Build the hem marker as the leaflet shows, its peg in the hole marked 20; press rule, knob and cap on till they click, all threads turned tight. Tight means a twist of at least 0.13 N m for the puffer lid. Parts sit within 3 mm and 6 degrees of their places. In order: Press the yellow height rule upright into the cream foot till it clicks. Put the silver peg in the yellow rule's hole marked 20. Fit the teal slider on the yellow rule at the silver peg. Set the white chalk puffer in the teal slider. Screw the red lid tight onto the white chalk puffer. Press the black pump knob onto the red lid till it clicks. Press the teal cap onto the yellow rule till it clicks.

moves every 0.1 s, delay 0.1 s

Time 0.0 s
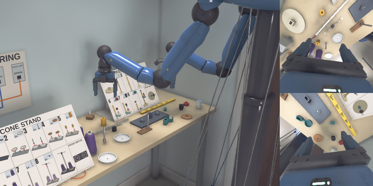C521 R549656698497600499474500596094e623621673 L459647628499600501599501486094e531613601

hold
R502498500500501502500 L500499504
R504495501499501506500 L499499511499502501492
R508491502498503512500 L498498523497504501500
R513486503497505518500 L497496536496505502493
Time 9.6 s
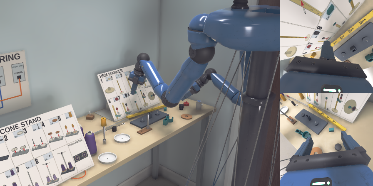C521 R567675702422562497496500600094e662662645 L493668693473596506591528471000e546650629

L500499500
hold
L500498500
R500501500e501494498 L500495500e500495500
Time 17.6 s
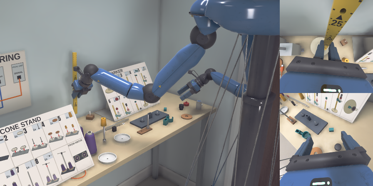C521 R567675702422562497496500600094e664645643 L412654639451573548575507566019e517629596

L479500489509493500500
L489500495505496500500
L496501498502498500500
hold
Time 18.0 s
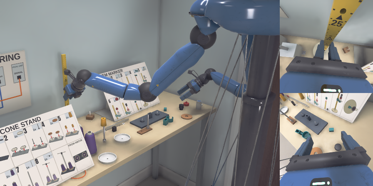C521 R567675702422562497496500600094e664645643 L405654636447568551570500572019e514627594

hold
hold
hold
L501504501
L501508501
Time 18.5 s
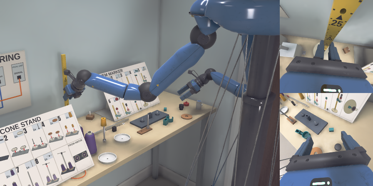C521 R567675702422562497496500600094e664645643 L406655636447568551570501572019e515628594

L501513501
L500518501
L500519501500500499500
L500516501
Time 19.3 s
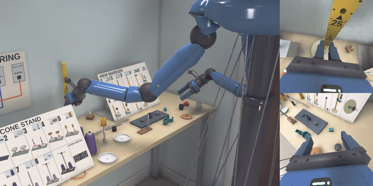C521 R567675702422562497496500600094e664645643 L406665637448569551570500572019e515628594

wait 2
L500500499
L500501499
L500503499501500500500
L500504499501499501500
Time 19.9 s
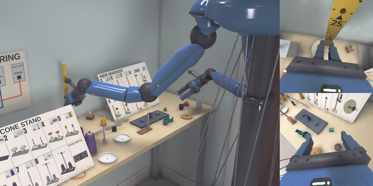C521 R567675702422562497496500600094e664645643 L406666636448568551570500572019e515628594

L501505500
L501504500500500500500
L500503500
L500502500
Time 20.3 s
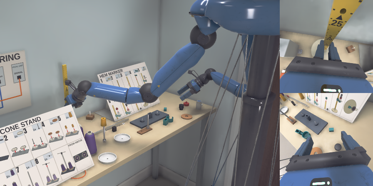C521 R567675702422562497496500600094e664645643 L406668636447568551569500572019e516629594

hold
hold
L500502500
L500506500
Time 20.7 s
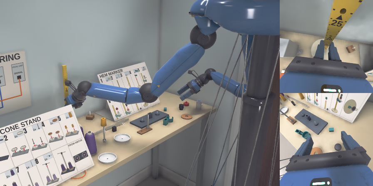C521 R567675702422562497496500600094e664645643 L406669636447568551569500572019e516629594

L500510500
L500512500
L500512500
L499511500
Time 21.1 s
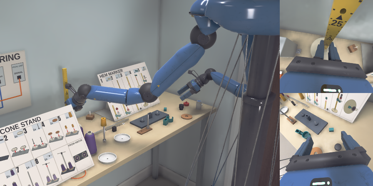C521 R567675702422562497496500600094e664645643 L406674636447568551569500572019e515628594

L499511501
R500500500 L499514501
L499517501
L499518501
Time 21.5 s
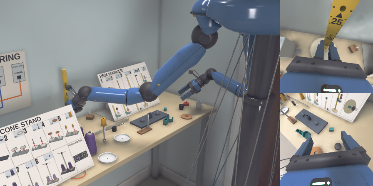C521 R568675702421562497496500600094e664645643 L405675636446566552569500572019e515627594

hold
hold
L499515501
L500512501
L500507500
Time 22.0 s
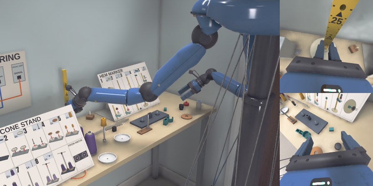C521 R568675702421562497496500600094e664645643 L405675636446566552569500572019e515628594

L501502500
L501499500
L501497500
hold
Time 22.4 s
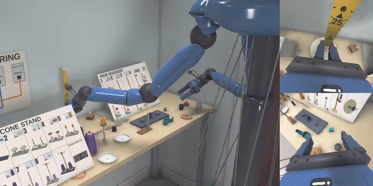C521 R567675702422562497496500600094e664645643 L406675636447567551569500572019e516629594

hold
L500497500500500500519
hold
hold
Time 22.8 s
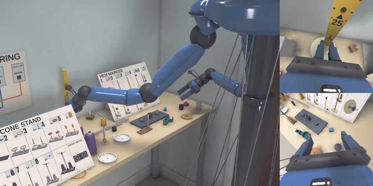C521 R567675702422562497496500600094e664645643 L405674636447567551569500572033e515628594

hold
L502501499
L503498497
L505494495
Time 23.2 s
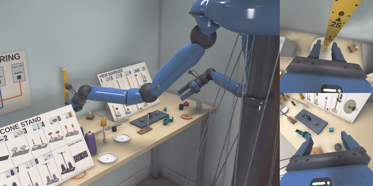C521 R567675702422562497496500600094e664645643 L406673636447568551569500572038e516629594

L510486491499501500500
L515480488499502501500
L517480491497506503500
L517484497493511506500
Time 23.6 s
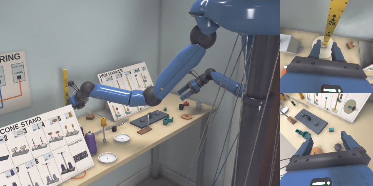C521 R567675702422562497496500600094e664645643 L412666632448568552572503569038e522633591

L514491504491516509500
L512498510489520510500
L512500512488521511500
L512500513488521512500
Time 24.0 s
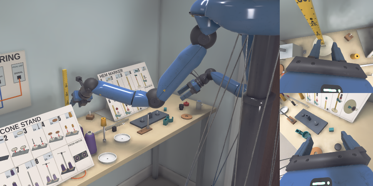C521 R567675702422562497496500600094e664645643 L418663636453569555587528540038e524635592

L513500513488521512500
L513500512488521511497
L512500511488521511500
L511500512488521512500
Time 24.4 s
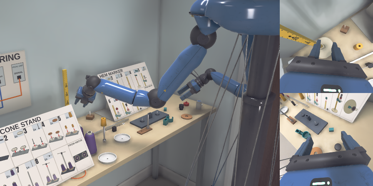C521 R567675702422562497496500600094e664645643 L423664641458572556588546508038e525635594

L511502513488522512500
L509503513488521511500
L507504513488521511500
L504505513488521512500
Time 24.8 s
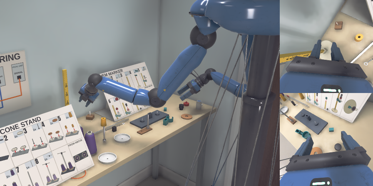C521 R567675702422562497496500600094e664645643 L427665647464576554573560466035e525635596

L502506514488521512500
L502506514488521511500
L501507514488521511500
L501506515488521512500
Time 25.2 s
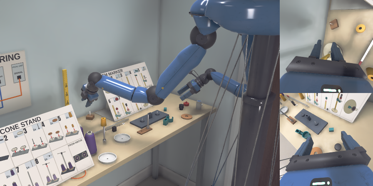C521 R567675702422562497496500600094e664645643 L428668653467579552549561438035e523633600

L502507514488521512500
L502506514488521511500
L501506513488521511500
L501507514488521512500
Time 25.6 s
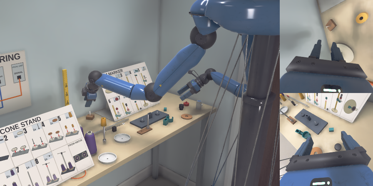C521 R567675702422562497496500600094e664645643 L428671659469583547514553416035e521631604

L501507514488520512500
L501506514488521512500
L501506514488521511500
L501506514488521511500
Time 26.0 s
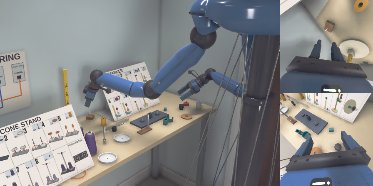C521 R567675702422562497496500600094e664645643 L429675666468586540473532409035e520628609

L500506514489521512500
L500506513489520512500
L500506513489520511500
L500505512489518510500
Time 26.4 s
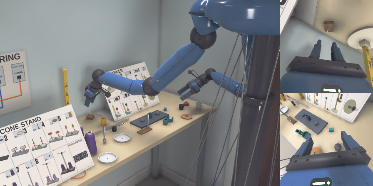C521 R567675702422562497496500600094e664645643 L428677672465587536442510419035e519626613

L500503509492513508500
L501502506495509505500
hold
hold
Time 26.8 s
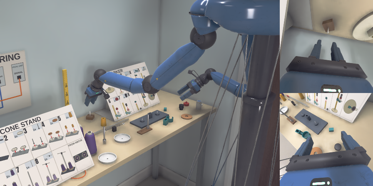C521 R567675702422562497496500600094e664645643 L428678674464587534433500426035e519625615

L500500500500500500500
hold
hold
hold
L499504501500500500496
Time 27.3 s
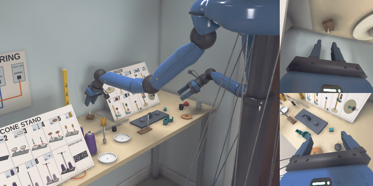C521 R567675702422562497496500600094e664645643 L428679674464587534433500426035e519625615

L498510501500500501493
L497518502
L497523503
L497522503
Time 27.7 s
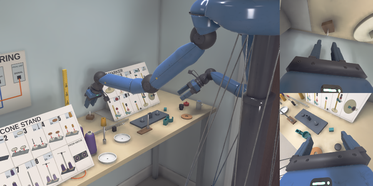C521 R567675702422562497496500600094e664645643 L427685675463587534432500426029e518623617

L497518502
L498511501
L500505501
L500501500
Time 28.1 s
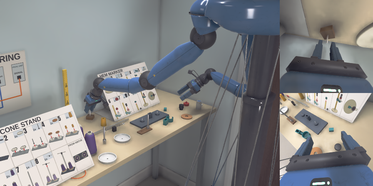C521 R567675702422562497496500600094e664645643 L426692676463587534433500426028e515620618

hold
L500500500
L500500500500500500472
hold
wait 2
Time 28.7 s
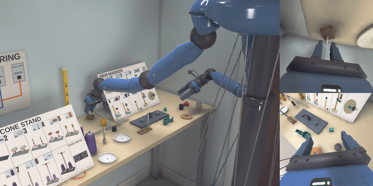C521 R567675702422562497496500600094e664645643 L426692676463587534432500426028e515620618

hold
hold
hold
hold
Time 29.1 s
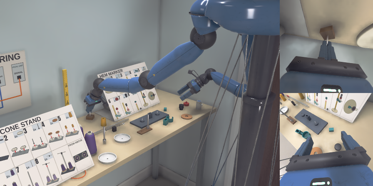C521 R567675702422562497496500600094e664645643 L426692676463587534433500426003e515620618

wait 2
L500497500
L500493500
L501487500
L500481499501499500500
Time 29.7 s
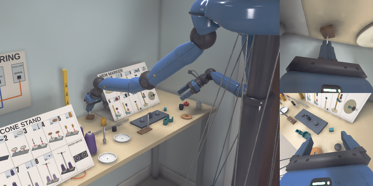C521 R567675702422562497496500600094e664645643 L426688676463587534433500426003e516621618

L500480497504496498500
L499482494507493496500
L498486491510489494500
L497491487513485492500
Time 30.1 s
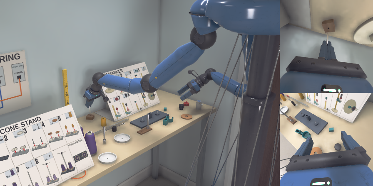C521 R567675702422562497496500600094e664645643 L426680673464584539444514418003e518625614

L497493486515484492500
L497493486516483492500
L498494486515483491500
L497493485515484492500
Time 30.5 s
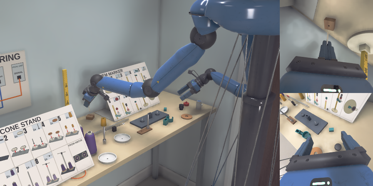C521 R567675702422562497496500600094e664645643 L425678667463580548467537413003e520629608

L496493485515484492500
L497494486515483491500
L496493485516483492500
L496493485516483492500
